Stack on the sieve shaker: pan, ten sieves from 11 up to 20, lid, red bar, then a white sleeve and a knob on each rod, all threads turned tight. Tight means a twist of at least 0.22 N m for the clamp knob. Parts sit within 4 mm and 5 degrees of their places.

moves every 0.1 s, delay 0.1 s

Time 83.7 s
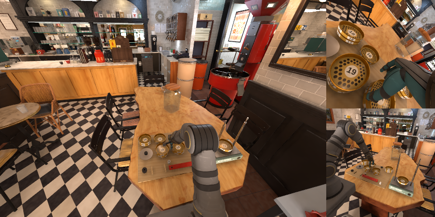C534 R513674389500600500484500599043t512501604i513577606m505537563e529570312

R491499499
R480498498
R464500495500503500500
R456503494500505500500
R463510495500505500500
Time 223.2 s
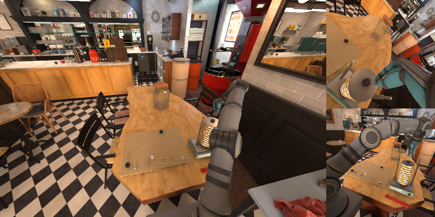C534 R583606396503599486480514597000t513532605i514546605m506537562e550575313

R508498455501500500500t500484500i499516500
R509505445i500510500
R510515441502501501500
R508529446502501501500
R507542455502501501500
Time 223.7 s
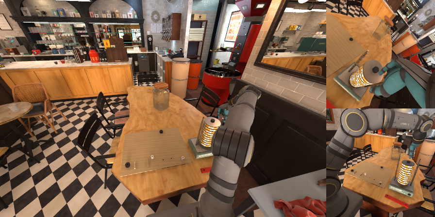C534 R586607379502599488481512597023t513515605i513564605m506537562e544562299

R505552465502501500500
R504558471502501500500
R504560474502501500500
R504560475502501501500
R503560475502501501500
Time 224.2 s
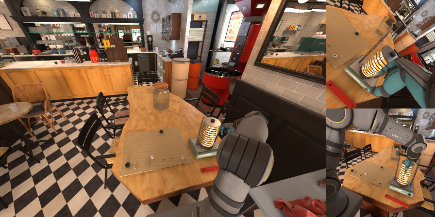C534 R589631362501600493482507598024t513514605i513565605m506537562e543557288

R503560475503502501500
R502560477
R500560482503501500500
R498561491503501500500
R496562502
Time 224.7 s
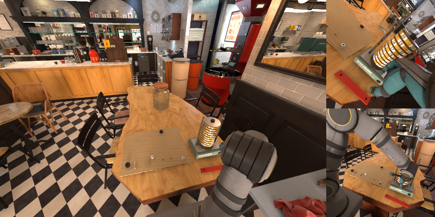C534 R590657352500600497484503599024t513514605i513565605m506537562e549560293

R496562508502501500500e523526533
R497561508
R498554505502500500500
R499544502
R499529501
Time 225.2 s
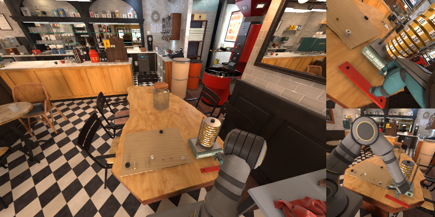C534 R588682354499600499485501599024t513514605i513565605m506537562e559572305

hold
hold
R500500500
hold
hold
R501508500500501500500
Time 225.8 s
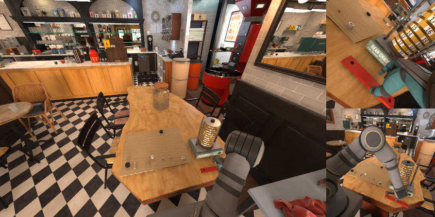C534 R588688354500600500485500599024t513514605i513565605m506537562e561574307

R502515500
R502520500
R501518501
R500511501
hold
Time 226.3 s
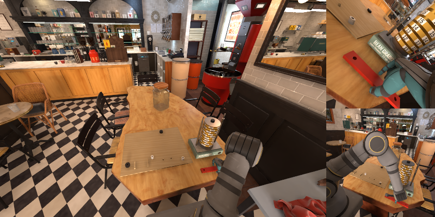C534 R589694354500600500486500599024t513514605i513565605m506537562e563579309

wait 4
R499500500
hold
hold
hold
Rt500504500i500497500
Rt500506500i500495500
Rt500506500i500495500
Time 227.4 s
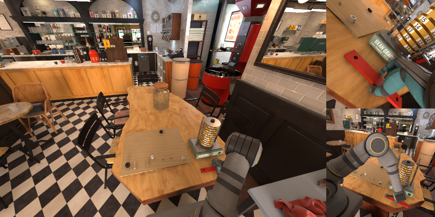C534 R589695354500600500486500599021t513516605i513562605m506537562e564579309

Rt500505500i500495500
Rt500505500i500494500
Rt500505500i500494500
Rt500502499i500497499
Rt501506498i501494498m500499499
Rt501510497i502490497m500500497
Rt501511497i502489497
R499498500m500500497
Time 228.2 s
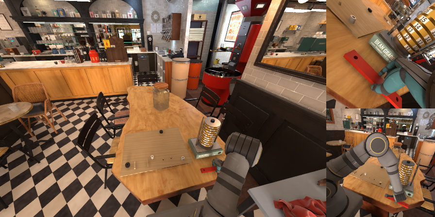C534 R589695354500600500486500599013t513521604i513557605m506537561e564579309

R499489500m500500497
R500479500
R500472501m500500497
R500472501
R500480500
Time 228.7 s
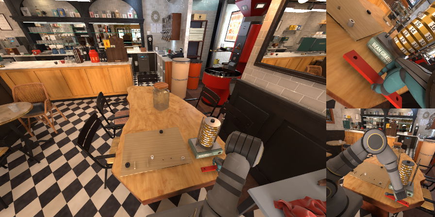C534 R589688354500600500486500599013t513522604i513557605m506537556e560574306

Rm500500498
hold
hold
R500489501t501512497i501488497m500501498
R500476501t501513497i501487497
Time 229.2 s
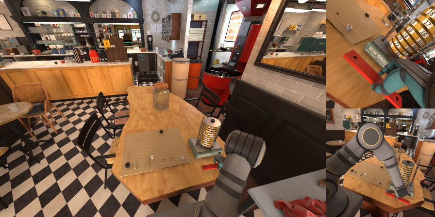C534 R589685354500600500486500599013t513522604i513557605m506537554e559572305

R500458501
R500447500
R500439500500499500500i502486496
R500436500
R501435496
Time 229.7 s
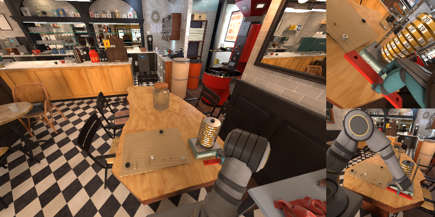C534 R589668354500600500486500599013t513522604i513557605m506538553e552564298

R503436493499499500500
R504439498
R504443508499498501500
R501447523
R498449534500498500500
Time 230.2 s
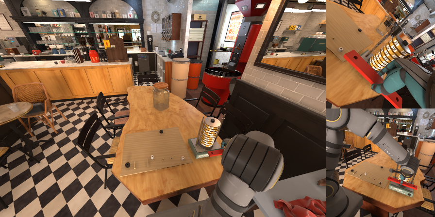C534 R590642354500600500484500599013t513522604i513557605m506538553e544556286

R495450541
R493451544
R493451544500499500500
R493451544
R493452545
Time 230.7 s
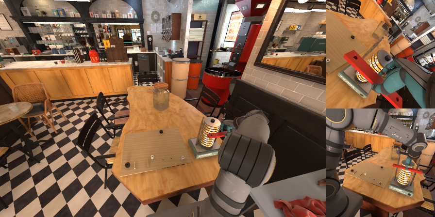C534 R588618371500600499482501598013t513522604i513557605m506538553e544558291

R492456547501499500500
R491467551501499500500
R491481552
R492498543
R495509528
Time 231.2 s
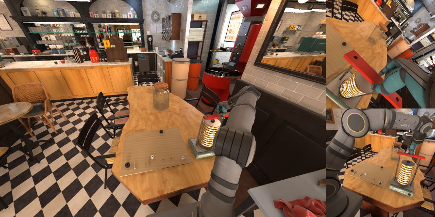C534 R584604392500600499480501598013t513522604i513557605m506538553e548568306

R498510513
R499505504
hold
hold
R500499500
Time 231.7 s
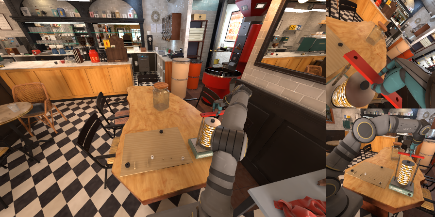C534 R583607397500600500480500598013t513522604i513557605m506538553e548569308

R500501500501499501500
R501503500502499502500
R501506499
R501506499501499501500
R500507500
R500506500
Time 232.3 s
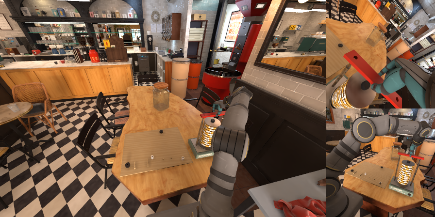C534 R583608397498600502479498598013t513522604i513557605m506538553e548569307

R500507500
R500506500
R500506500
R500506500
R500507500
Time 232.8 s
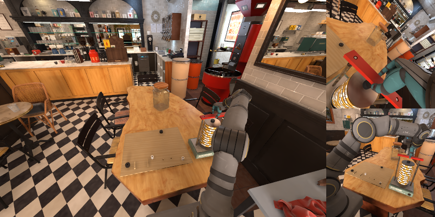C534 R583612397498600502479498598013t513522604i513557605m506538553e548569307

R500507500
R500507500
R500506500
R499506500
R499506500
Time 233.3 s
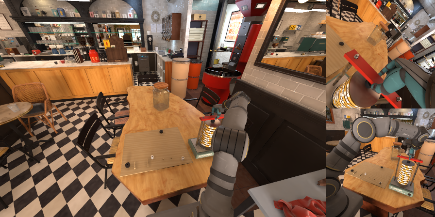C534 R583615397498600502479498598013t513522604i513557605m506538553e548569307

R499506500
R500506500
R500506500
hold
R500502500
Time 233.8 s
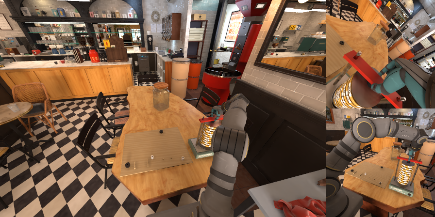C534 R583618397498600502479498598013t513522604i513557605m506538553e548569307

hold
hold
R500500500t500507499i501493499
Rt500499500i500499500
Ri500501500
Rt500498500i500501500
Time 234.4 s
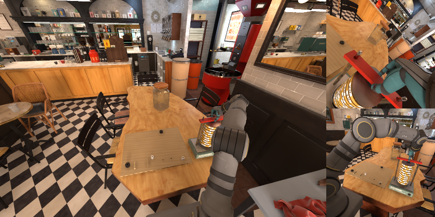C534 R583618397498600502479498598014t513521605i513558606m506538553e548569307

Rt500498500i500502500
Rt500497500i500503500
Rt500495500i500506500m500499504
Rm500498506
Ri500503500m500499507
Rm500500505
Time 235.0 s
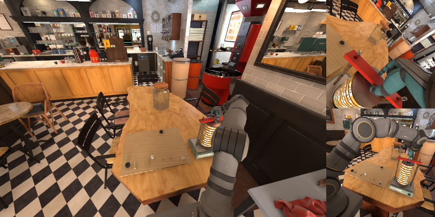C534 R583618397498600502479498598023t513515605i513565606m506536557e548569307

Rm500500504
hold
R500494500
R500485500
R500472500
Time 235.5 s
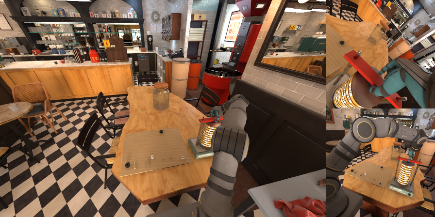C534 R583618397498600502479498598023t513514605i513565606m506536562e548569307

R499460499
R498458497
R498463496
R498475496
R499487498
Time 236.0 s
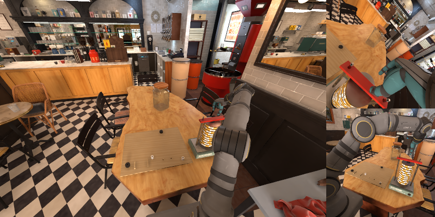C534 R583602396498600502479498598023t513514605i513565606m506536562e549568306

hold
hold
hold
B504498500
B515493500
R500500502 B528487499
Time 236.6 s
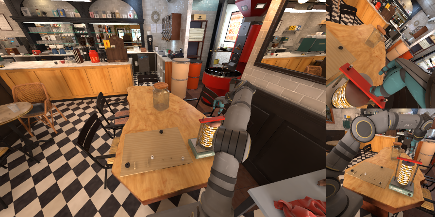C534 R583600396498600502479498598023t513514605i513565606m506536562e549568306

B535484499
B530486499
B517492500
hold
hold
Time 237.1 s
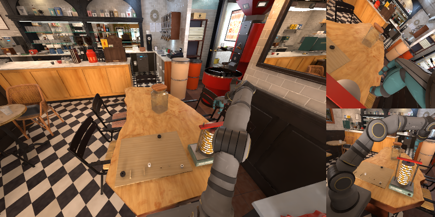C534 R582601395498600501479498598023t513514605i513565606m506536562e549568306

hold
hold
R490499498
R478498493
R461498487
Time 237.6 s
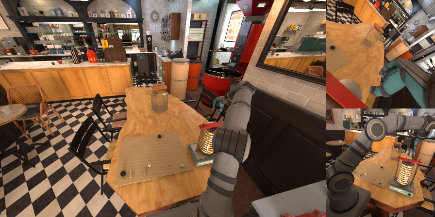C534 R580600395498600502479498598023t513514605i513565606m506536562e547566304

R449500483500501500500
R442506480500502500500
R440514480499504500500
R443524481499505500500
R446533482499506500500
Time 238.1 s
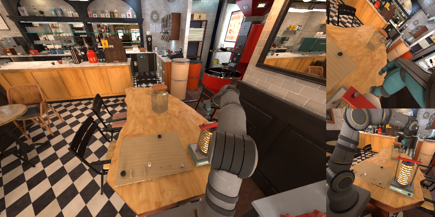C534 R557604387498600502483498599023t513514605i513565606m506536562e536556289

R450540483500505499500
R452543484499505499500
R453545485499504500500
R453545485499503500500
R454545485
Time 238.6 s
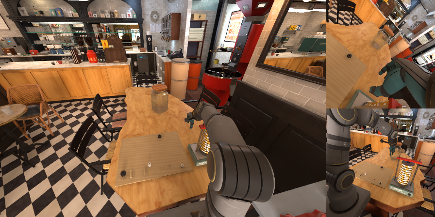C534 R536622380499600501490499600023t513514605i513565606m506536562e533554279

R454545485
R454545485500498500500
R453546485500496500500
R453545485499493500500
R454545485499492500500
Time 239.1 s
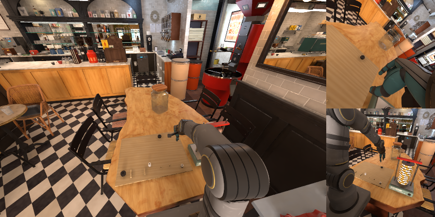C534 R516642373499600501487499599023t513514605i513565606m506536562e530554281

R454545484499490500500
R454545484500490500500
R453545484500489500500
R453545485500490500500
R453545485500490500500
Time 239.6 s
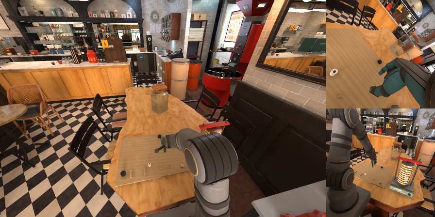C534 R496661367500600500472500596023t513514605i513565606m506536562e522558291

R454545485500492500500
R455544485500493500500
R458542486
R470537489
R483531494
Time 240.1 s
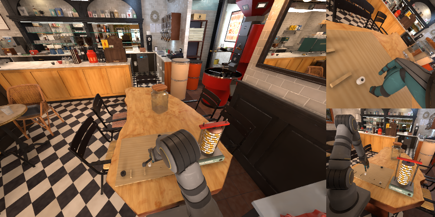C534 R479678361500600500464500593023t513514605i513565606m506536562e510565298

R494519497
R498509500
hold
R501500500500499500500
hold
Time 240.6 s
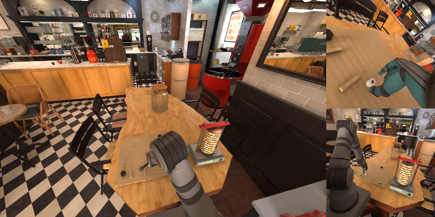C534 R476685360500600500464500593023t513514605i513565606m506536562e504570301

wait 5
R501499501
hold
hold
R501508501t500502500i500497500
R501516501t501507499i501492499m500500499
R501520501t500502500i500497500m499500501
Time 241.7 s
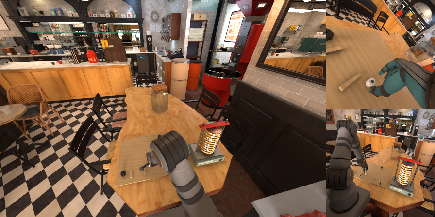C534 R476686360500600500463500593022t513515605i513563606m506536562e504571303

R500517501t500507499i500493499m499500500
R500511501t499499500i499501500m500500501
hold
R501501500i500503500
hold
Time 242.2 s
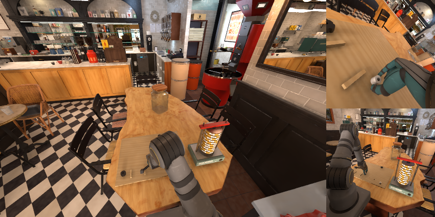C534 R476692360500600500463500593017t513518604i512560605m505536562e502574306

hold
Rt500502500i500498500
Rt500504500i500496500
Rt500504500i500496500
Rt500504500i500496500
Rt500503500i500496500
Rt500503500i500496500
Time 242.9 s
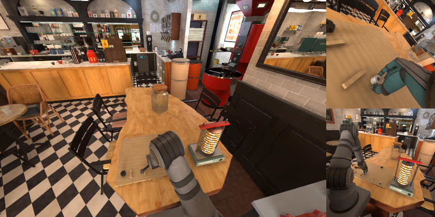C534 R476692360500600500463500593012t513522604i513556605m506536562e502574306

Rt500503500i500495500
Rt500503500i500495500
Rt500504500i500497500
Rt501504499i501495498m500500499
Rt501510497i502489496m500500498
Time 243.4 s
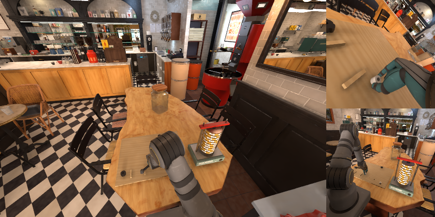C534 R476692360500600500463500593007t513524605i513553606m506536562e502574306

Rt502515495i503485494m500500497
R501498500t501515495
R501488500t501516495i502485495m500500497
R503474501t501515495m500500497
R510458504500502500500
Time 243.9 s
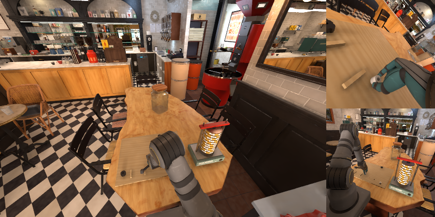C534 R476691360500600500463500593006t513526604i514551605m506536559e503574305

R520447507500503500500m500500497
R531444512500504500500
R539445517500504500500
R544449523499505500500m500500498
R545450525499505500500
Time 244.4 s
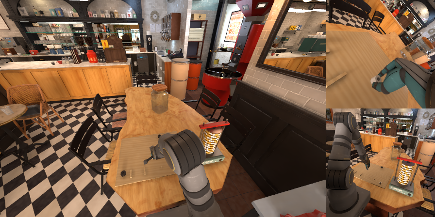C534 R487668364500600501467499595005t513526604i513551605m506536555e517560293

R544451527500506500500
R544450527500506500500i503485494m500501499
R546451525500507500500
R547451523500507500500
R549452519500507500500
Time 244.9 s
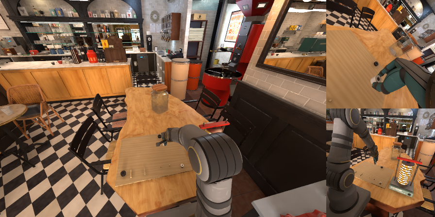C534 R505647375500600500476500597006t513526604i514551605m506537553e528556286

R550452516500507500500
R551452511500507500500
R551451506500506500500
R551451501500506499500
R551450498500506499500
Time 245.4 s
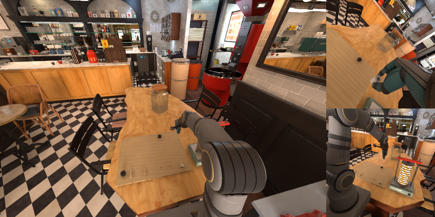C534 R527626380499600500486499599006t513526604i514551605m506537553e532554280

R550451496500506499500
R550452495499505500500
R554460496499504500500
R556471498499504500500t503515495m500501499
R549487501
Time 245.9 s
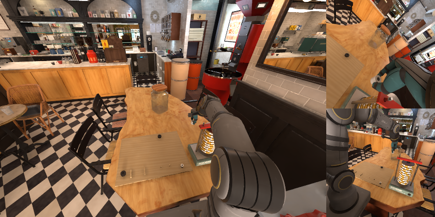C534 R546608379500600500493500600006t512526604i514551605m506537553e534553277

R537499503
R521504503
hold
hold
hold
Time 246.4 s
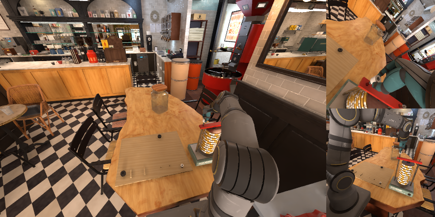C534 R561605379500600500495500600006t513526604i514551605m506538552e536554281

hold
hold
hold
R499500501
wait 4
R501502501501500500500
R502505501502500499500
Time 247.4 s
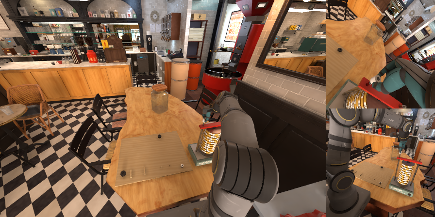C534 R560606379500600500495500600006t513526604i514551605m506538552e536554281

R502507501
R501507500
R501507500
R500507500
R500507500
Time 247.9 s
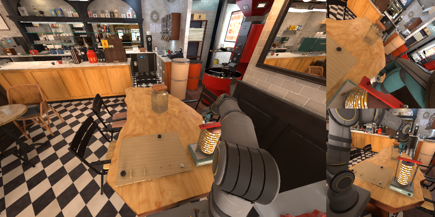C534 R561609379501600502495498600006t513526604i514551605m506538552e536554280

R500507501
R500507501
R501507501
R500507500
R500507500
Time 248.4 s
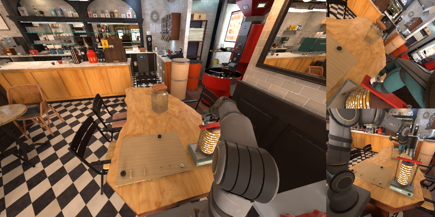C534 R561612379501600502495498600006t513526604i514551605m506538552e536554281

R500507500
R500507501
R500507501
hold
hold
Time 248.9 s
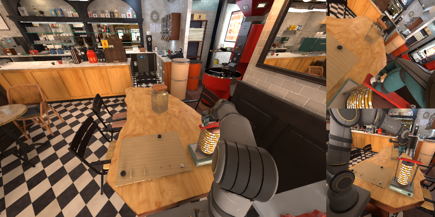C534 R561615379501600502495498600006t513526604i514551605m506538552e536554281

hold
Rt502512496i501489496
Rt501504499i500496499
Rt500499500i500501500
Rt500499500
Rt500498500i501502500
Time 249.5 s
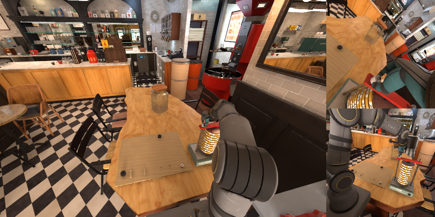C534 R561615379501600502495498600010t514524604i514553605m506538552e536554281

Rt500498500i500502500
Rt500494500i500506500m500499501
Ri499507500m500499505
Rt499496500m500498506
Ri499503500m500499506
R501498500m499500505
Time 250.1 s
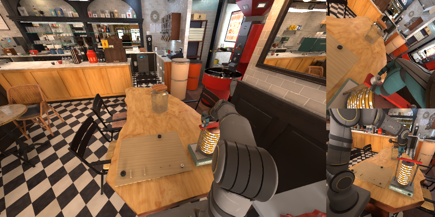C534 R561615379501600502495498600018t513518604i513561605m506536558e536554281

R501488500m499500504
R498477499
R486470490500498500500
R473473481500496500500
R465496473500493500500
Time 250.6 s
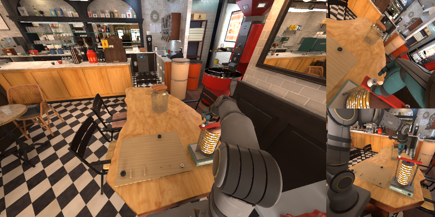C534 R557606376501600502493498600018t513518604i513561605m505536562e535553276

R464522472499491500500
R469547476499489500500
R473558480499487500500
R476562482499486501500
R477563482499485501500
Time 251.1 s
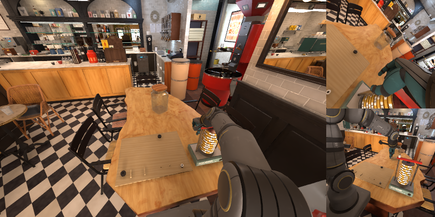C534 R544623366501600502477499597018t513518604i513561605m505536562e534553269

R477563482499485500500
R477564483499485500500
R480565484499485500500
R483566487499486501500
R488567491500487500500
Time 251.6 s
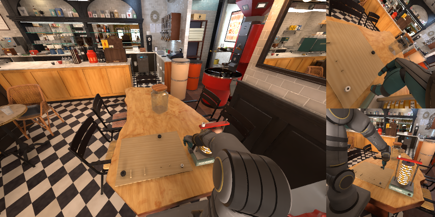C534 R535651359500600500457500590018t513518604i513561605m505536562e534554279

R493568495500488500500
R497568498500489500500
R500565500500491500500
R500554501
R501540501501497500500
